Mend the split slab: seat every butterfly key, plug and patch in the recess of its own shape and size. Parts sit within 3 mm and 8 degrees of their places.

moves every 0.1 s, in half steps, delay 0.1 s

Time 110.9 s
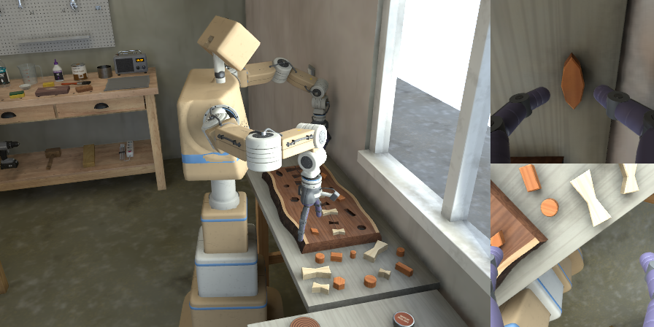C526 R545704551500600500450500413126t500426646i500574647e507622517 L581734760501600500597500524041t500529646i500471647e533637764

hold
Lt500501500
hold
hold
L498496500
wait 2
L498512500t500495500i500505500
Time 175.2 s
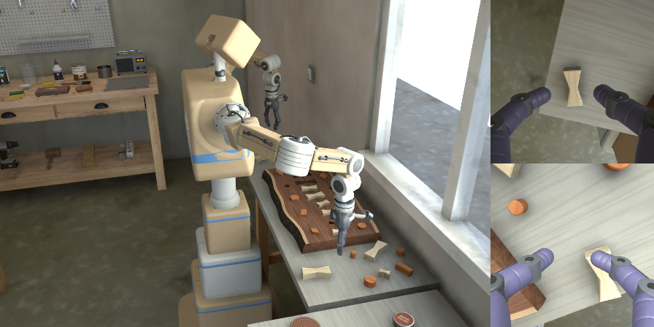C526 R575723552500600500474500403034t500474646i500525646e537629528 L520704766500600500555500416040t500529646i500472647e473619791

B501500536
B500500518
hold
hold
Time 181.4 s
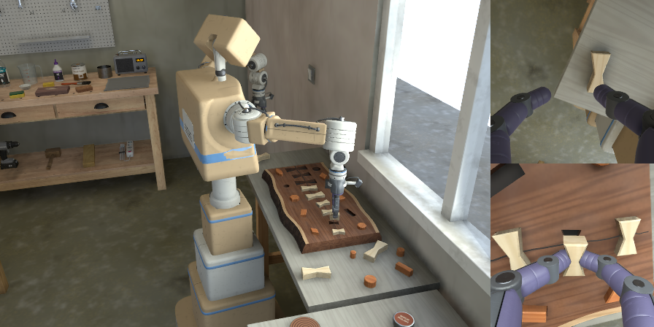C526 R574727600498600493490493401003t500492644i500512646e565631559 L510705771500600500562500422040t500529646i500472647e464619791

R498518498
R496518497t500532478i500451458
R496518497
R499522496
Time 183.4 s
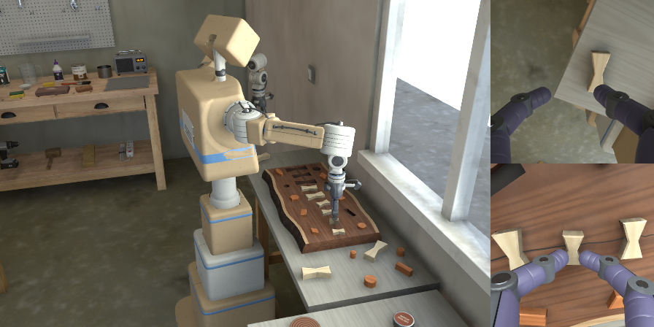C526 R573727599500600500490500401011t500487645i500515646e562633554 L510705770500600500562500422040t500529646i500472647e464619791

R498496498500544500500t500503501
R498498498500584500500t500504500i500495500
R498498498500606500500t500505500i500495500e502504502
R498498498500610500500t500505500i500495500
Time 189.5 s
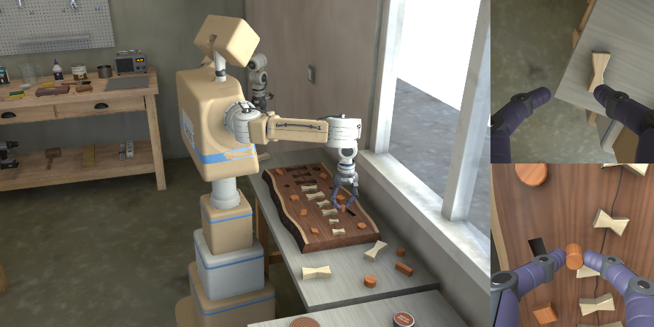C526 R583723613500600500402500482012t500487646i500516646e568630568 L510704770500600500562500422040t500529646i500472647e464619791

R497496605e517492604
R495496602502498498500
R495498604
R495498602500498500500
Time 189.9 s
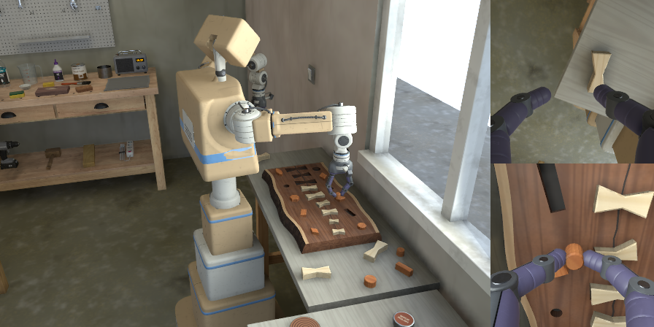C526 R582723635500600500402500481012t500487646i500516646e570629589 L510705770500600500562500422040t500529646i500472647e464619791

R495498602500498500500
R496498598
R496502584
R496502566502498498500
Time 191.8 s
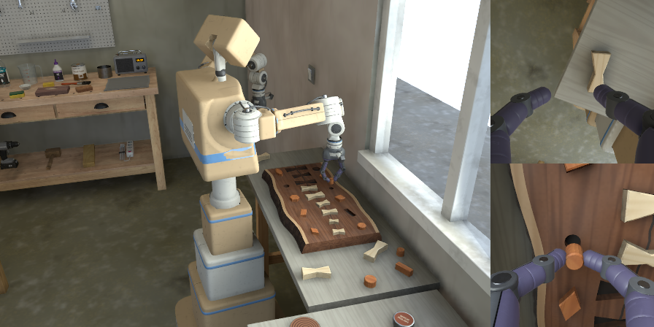C526 R582725663499600500402499479012t500487646i500516646e564633616 L510705770500600500562500422040t500529646i500472647e464619791

R499522496
R496518497
R497516495
R497522495
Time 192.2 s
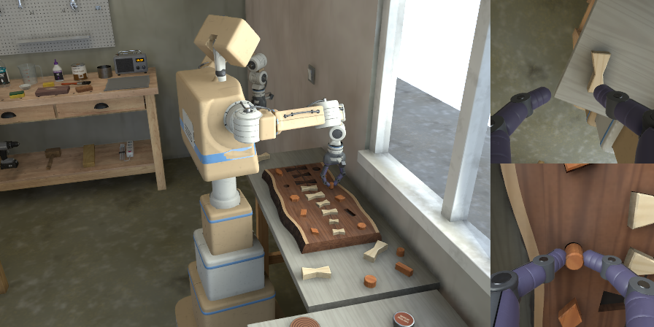C526 R582730663497600501402498479012t500487645i500516646e564637617 L510705770500600500562500422040t500529646i500472647e464619791

R497526493t500519491i500469484
R497522493t500522489i500464480
Rt500526485i500461476
Rt500529482i500457471
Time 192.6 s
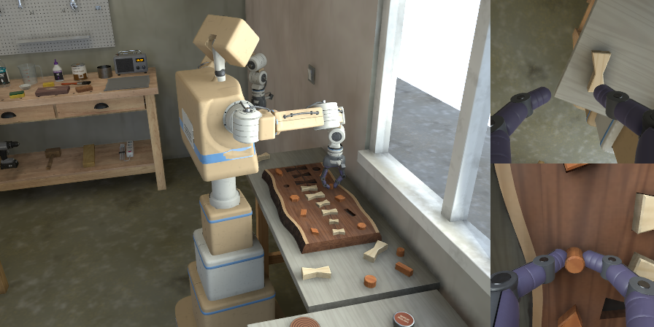C526 R582732662498600501402498479011t500488645i500516646e564638617 L509705770500600500562500422040t500529646i500472647e464619791

Rt500532479i500453466
Rt500526485i500460476
R497506495t500509496i500485494
R497500495t500498500i500501500
R499498496t500497500i500503500
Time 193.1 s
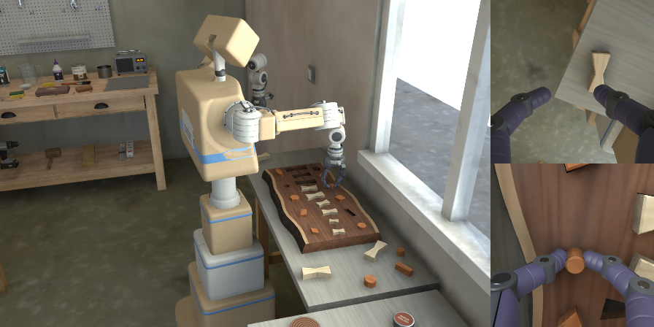C526 R582732662498600501402498479012t500488644i500517646e564638617 L510705770500600500562500422040t500529646i500472647e464619791

R497492495t500497500
R494476497500500498500
R490460499499500496500
R492466499499500496500i500499500
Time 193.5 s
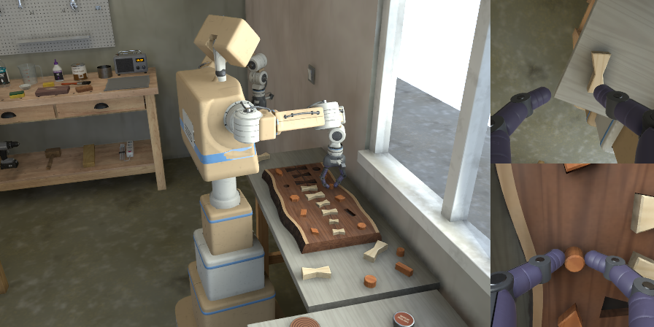C526 R582730662498600501402499479018t500485644i500519646e564636616 L510705770500600500562500422040t500529646i500472647e464619791

Rt500497501
Rt500496501i500500501
Rt500496501i500501501
Rt500503501i500497501
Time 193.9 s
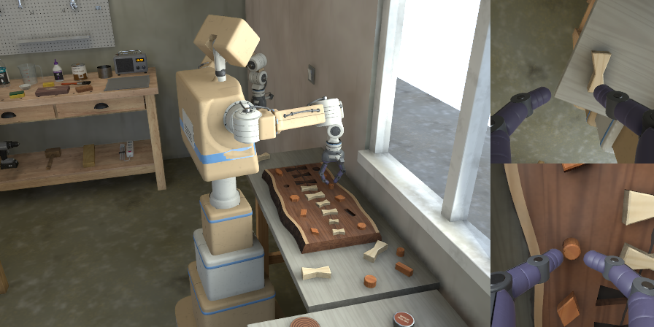C526 R581727663500600500402500479021t500482645i500519646e564635616 L510705771500600500562500422040t500529646i500472647e464619791

Rt500503501i500496501
Rt500504500i500495500
Rt500505500i500494500
Rt500505500i500494500
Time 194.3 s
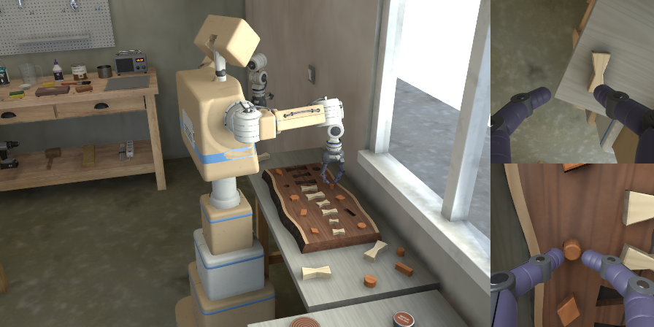C526 R581727663500600500402500479014t500485646i500515647e564635616 L510705770500600500562500422040t500529646i500472647e464619791

Rt500505500i500494500
Rt500505500i500494500
Rt500505500i500494500
R497500495t500505500i500495500
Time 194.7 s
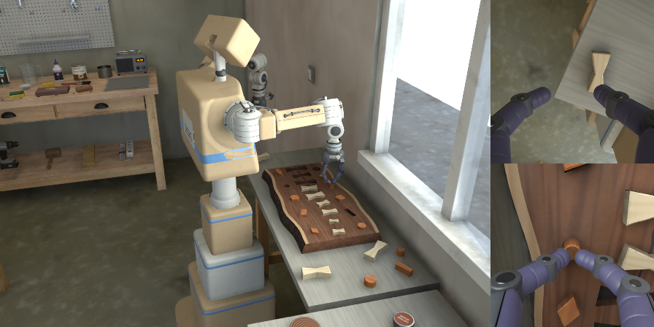C526 R581727663500600500402500479001t500491646i500509647e564635616 L510705770500600500562500422040t500529646i500472647e464619791

R497514495t500503499i500494498
R497528495t500508496i500488494
R495532493t500506497i500490496
R495536491t500510496i500486494
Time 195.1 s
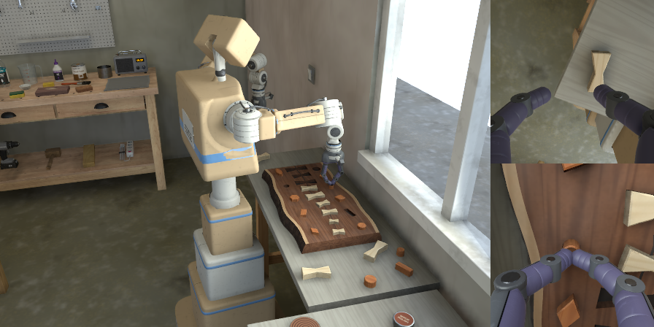C526 R581729663500600500402500479000t500493646i500505645e564636617 L509704770500600500562500422040t500529646i500472647e464619791

Rt500512495i500484493
R495528493
Rt500511496
hold
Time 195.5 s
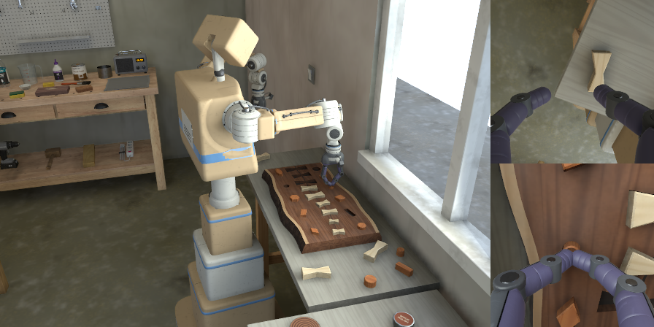C526 R581729663501600501402501479000t500494645i500505645e564637617 L509705770500600500562500422040t500529646i500472647e464619791

R495524493
R497506493t500504498i500490496
R497486495t500493501i500504500
R499474496t500486501i500513501
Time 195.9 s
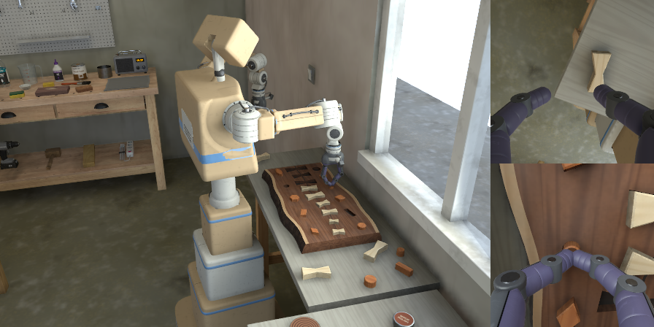C526 R581729663500600500402500479000t500494645i500506646e564636617 L510705771500600500562500422040t500529646i500472647e464619791

R496470497t500487501i500514501
R494480497
hold
hold
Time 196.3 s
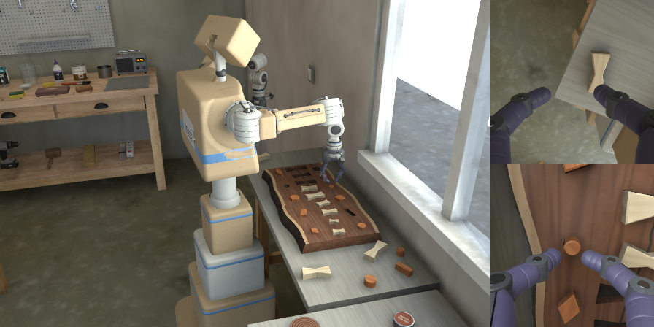C526 R581725663500600500402500479022t500480646i500519647e564634616 L509704770500600500562500422040t500529646i500472647e464619791

hold
R503498478498498500500t500495500i500505500
R511496455496496499500
R521496428496494499500e515486454
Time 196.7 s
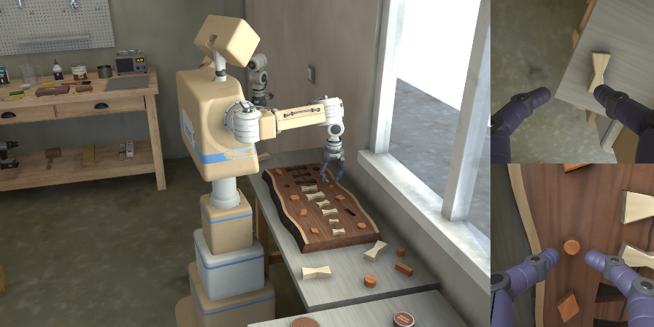C526 R582725660500600499402500478028t500477646i500522647e565633613 L510705771500600500562500422040t500529646i500472647e464619791

R525498411496492497500
R529498399494490497500
R532498394492488499500
R532496392492488499500
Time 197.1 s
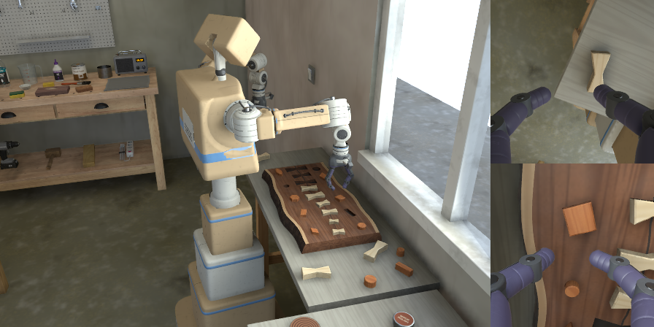C526 R588725642502600496404500472033t500475646i500524647e569630599 L510705770500600500562500422040t500529646i500472647e464619791

R533496390492488499500
R533498390492490497500
R532498392492490497500
R532498392494490497500
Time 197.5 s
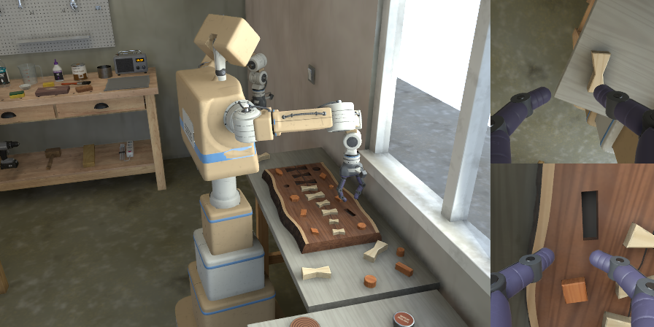C526 R595725620504600491406500465033t500475646i500524647e570628584 L510705770500600500562500422040t500529646i500472647e464619791

R533498390494488497500
R532498394492488497500e492492446
R532498394492490497500e490488456
R534496392492490497500e489500452
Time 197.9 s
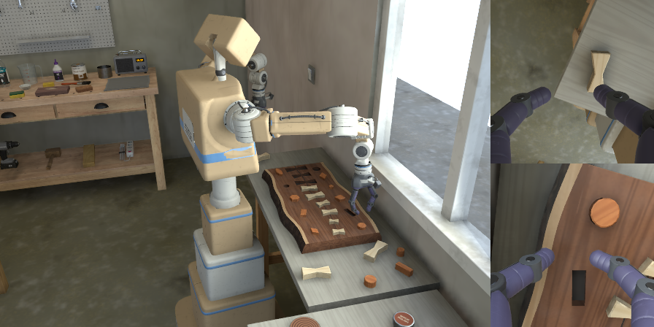C526 R602725598506599487410500457033t500475646i500524647e568626571 L510705770500600500562500422040t500529646i500472647e463619791

R532496394493490495500e486510445
R530498391493490495500e485518449
R533498390494488497500e485514453
R532498394494488497500e485512461
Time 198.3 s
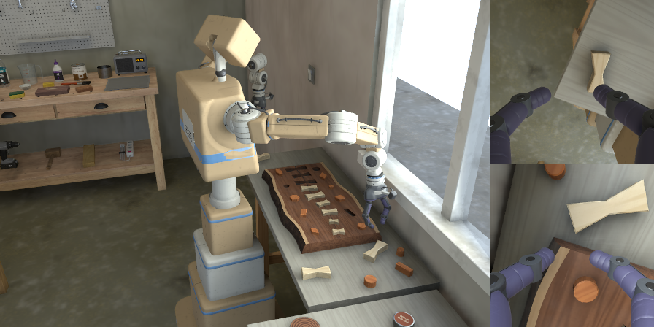C526 R609725576510598483413500451033t500475646i500524647e565628560 L510704770500600500562500422040t500529646i500472647e464619791

R532500394493488495500e485520461
R532500394493490495500e488520470
R529502397493490495500e491518480
R525516411493488495500e494526489
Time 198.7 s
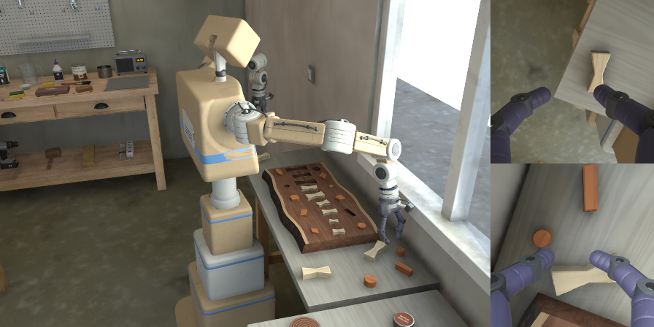C526 R616725554513597480417499444033t500475646i500524647e562632553 L510705770500600500562500422040t500529646i500472647e463620791

R518530434495488495500
R510536457495492495500
R505532477497494495500
R501518490
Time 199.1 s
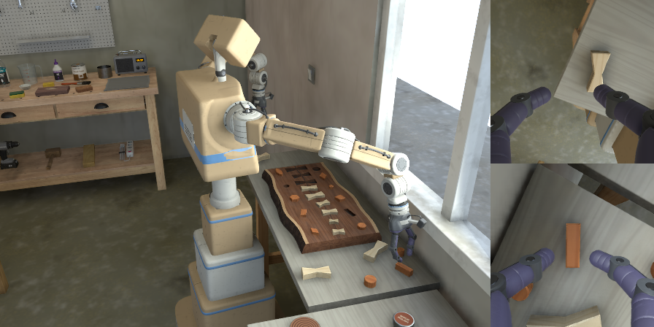C526 R620732542517596477421499438033t500475646i500524647e561637552 L510704770500600500562500422040t500529646i500472647e464619791

hold
hold
hold
hold
hold
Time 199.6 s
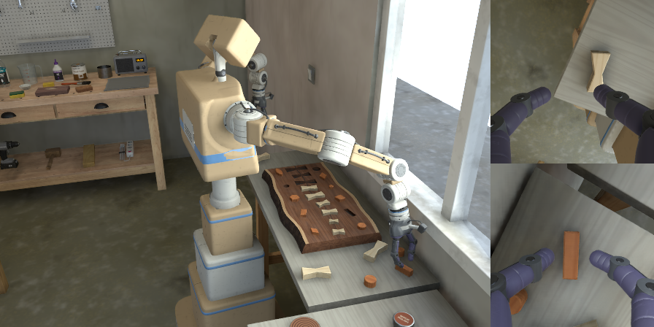C526 R621733541518596477422500438033t500475646i500524647e561638552 L510704770500600500562500422040t500529646i500472647e464619791

R497498504
hold
R497496504
hold
hold
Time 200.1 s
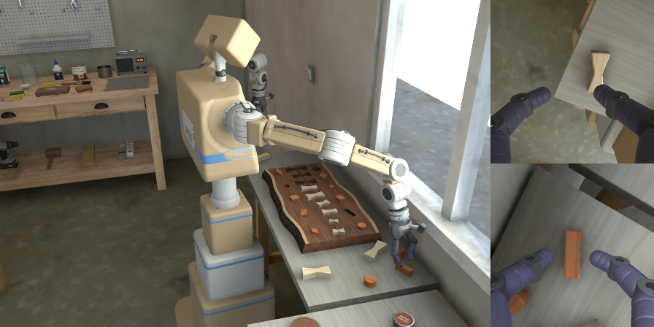C526 R621733541518596477422500438033t500475646i500524647e561638552 L510704770500600500562500422040t500529646i500472647e464619791

hold
R496514499t500506500i500495500
R494530499
R494530499t500506500i500495500
R496520501t500506500i500495500
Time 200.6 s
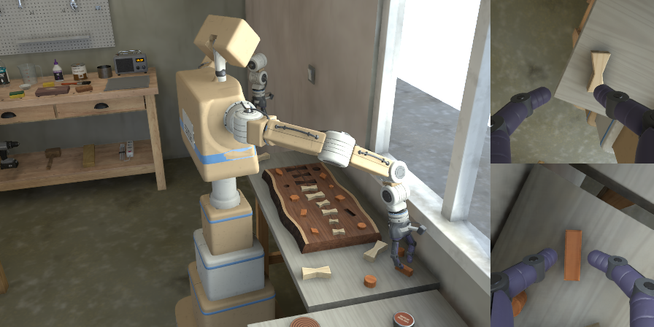C526 R620737541518596477422500438024t500480646i500521647e562641554 L510704770500600500562500422040t500529646i500472647e464619791

R496510501t500506500i500495500
Rt500506500i500495500
Rt500506500i500494500
Rt500508497i500489496
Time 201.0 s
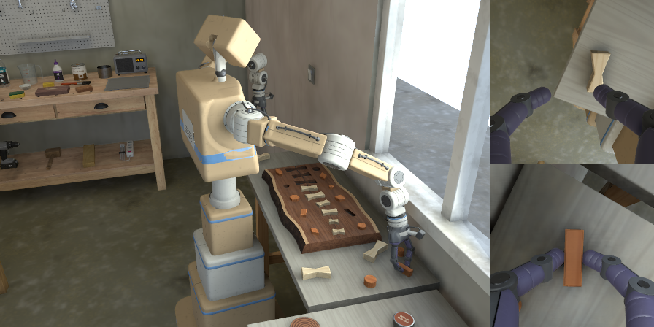C526 R620740542518596477422500438014t500486647i500517647e562642554 L510704770500600500562500422040t500529646i500472647e464619791

Rt500522488i500468482
R498494500t500534477i500453464
R498478500t500536474i500450458
R496456501t500536474i500449458
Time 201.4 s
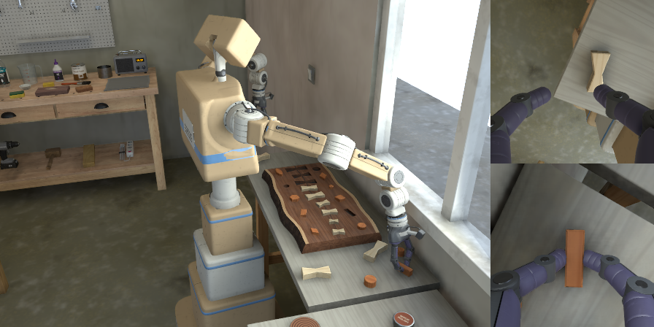C526 R620739542518596477422500438010t500489645i500515646e562641554 L510704770500600500562500422040t500529646i500472647e464619791

R490434511498504500500t500535475
R484422526498506500500t500535476e492464483
R474432555500508500500i500449459e496468489
R462456577500508500500
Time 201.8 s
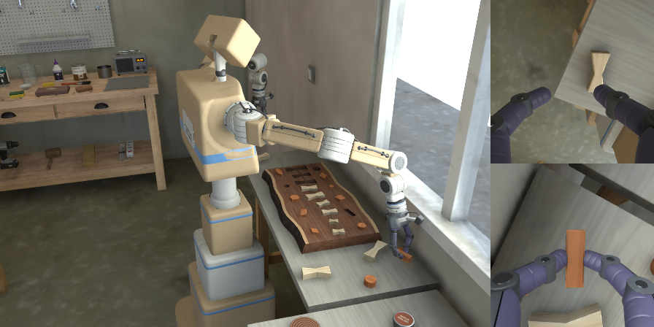C526 R619727545518595476420500440009t500489645i500515646e560635550 L510704770500600500562500422040t500529646i500472647e464619791

R456476593500508500500
R453490596500508502500
R451498598500508502500e522496540
R451500598500508502500e525494548
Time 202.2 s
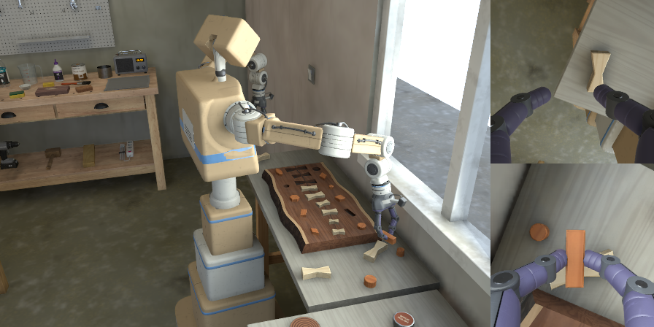C526 R609723566517595475417500445009t500489645i500515646e562632553 L510704770500600500562500422040t500529646i500472647e464619791

R451498602502508500500e527484561 Le504498499
R451498598502508502500e527482567
R451498596500508502500e525480575
R451498596500508502500e523482580
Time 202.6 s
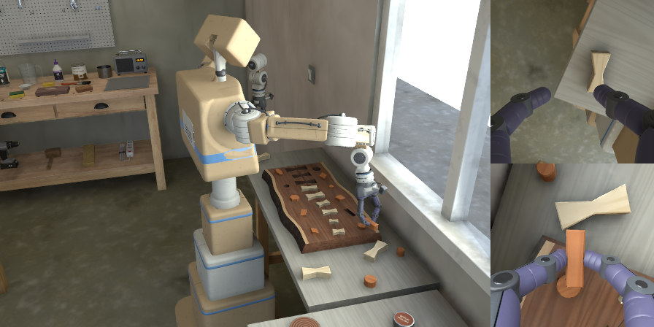C526 R599723586515595474414500449009t500489645i500515646e567628565 L510705770500600500562500422040t500529646i500472647e464619791

R453498596500508500500e519482590
R453498596502508500500e515490591
R457500585502508500500e508494580
R461504571e503494575
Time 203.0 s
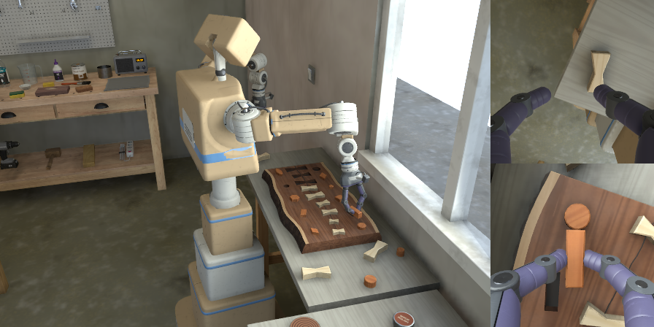C526 R590723606514595474411500454009t500489645i500515646e570625582 L510704770500600500562500422040t500529646i500472647e464618791

R472504550500504502500e499496561
R482498538i500449458
R489500517
hold
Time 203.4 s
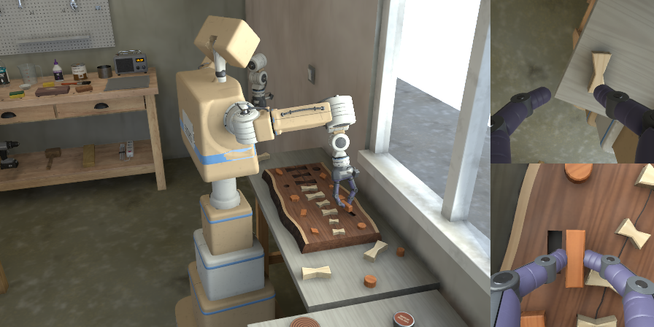C526 R586724614513595473410500456009t500489645i500515646e570625591 L510705771500600500562500422040t500529646i500472647e463619791

R496500497
hold
R500498500
R518502505502502498500
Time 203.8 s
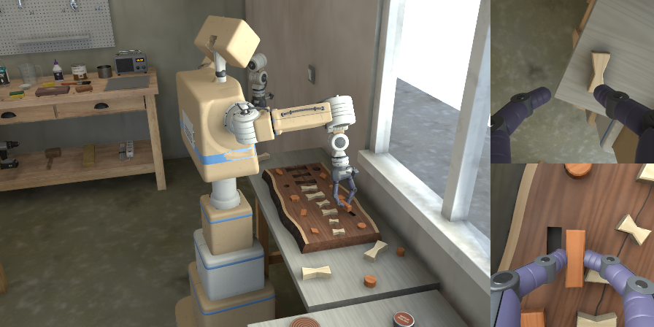C526 R586724614513596473410499456009t500489645i500515646e570625592 L510705770500600500562500422040t500529646i500472647e463619791

R531508511504504499500
R529514508504504499500
R516516504
R504518501
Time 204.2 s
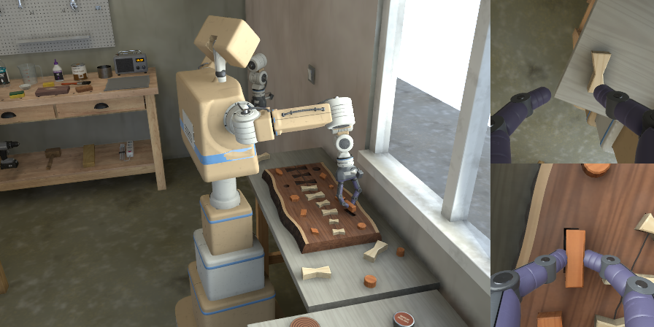C526 R592727617512596475409501458009t500489645i500515646e570628593 L510705770500600500562500422040t500529646i500472647e463619791

R500518498
R498518498
R497518495
R497522493
